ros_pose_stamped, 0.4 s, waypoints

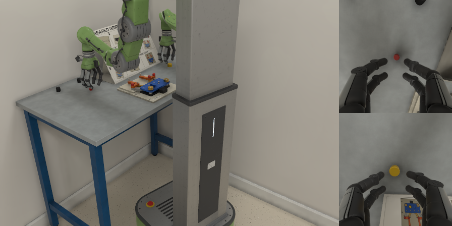R 515 -291 42, 0 0 -100, -34 94 0, 48, tips 18 -32 147, 18 32 147, -18 31 146, -18 -31 147. L 475 228 40, -1 -1 -100, 33 -94 0, 35, tips 19 25 147, 18 -26 147, -18 -25 146, -18 25 146. Base. Camera -1074 956 776, 69 -55 -48, -62 -78 -1
right_pose: {position: {x: 0.5148, y: -0.2908, z: 0.0424}, orientation: {x: -0.171, y: 0.985, z: 0.001, w: 0.001}}
right_gripper: {position: 0.0475}
right_thumb: {thumb_x: 0.0185, thumb_y: -0.0316, thumb_z: 0.1470}
right_index: {index_x: 0.0184, index_y: 0.0319, index_z: 0.1468}
right_middle: {middle_x: -0.0184, middle_y: 0.0311, middle_z: 0.1465}
right_ring: {ring_x: -0.0184, ring_y: -0.0311, ring_z: 0.1467}
left_pose: {position: {x: 0.4754, y: 0.2281, z: 0.0399}, orientation: {x: 0.985, y: 0.170, z: -0.003, w: 0.002}}
left_gripper: {position: 0.0350}
left_thumb: {thumb_x: 0.0185, thumb_y: 0.0255, thumb_z: 0.1469}
left_index: {index_x: 0.0184, index_y: -0.0256, index_z: 0.1471}
left_middle: {middle_x: -0.0184, middle_y: -0.0255, middle_z: 0.1464}
left_ring: {ring_x: -0.0184, ring_y: 0.0251, ring_z: 0.1464}
base: {forward: 0.0000, left: 0.0000, turn_left: 0.000}

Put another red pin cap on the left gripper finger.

right_pose: {position: {x: 0.5146, y: -0.2912, z: 0.0425}, orientation: {x: -0.171, y: 0.985, z: 0.001, w: 0.001}}
right_gripper: {position: 0.0477}
right_thumb: {thumb_x: 0.0185, thumb_y: -0.0317, thumb_z: 0.1470}
right_index: {index_x: 0.0184, index_y: 0.0326, index_z: 0.1468}
right_middle: {middle_x: -0.0184, middle_y: 0.0309, middle_z: 0.1469}
right_ring: {ring_x: -0.0184, ring_y: -0.0314, ring_z: 0.1468}
left_pose: {position: {x: 0.4771, y: 0.2263, z: 0.0268}, orientation: {x: 0.986, y: 0.169, z: 0.001, w: -0.003}}
left_gripper: {position: 0.0255}
left_thumb: {thumb_x: 0.0185, thumb_y: 0.0195, thumb_z: 0.1459}
left_index: {index_x: 0.0184, index_y: -0.0185, index_z: 0.1461}
left_middle: {middle_x: -0.0184, middle_y: -0.0205, middle_z: 0.1464}
left_ring: {ring_x: -0.0184, ring_y: 0.0201, ring_z: 0.1464}
base: {forward: 0.0001, left: 0.0000, turn_left: 0.000}
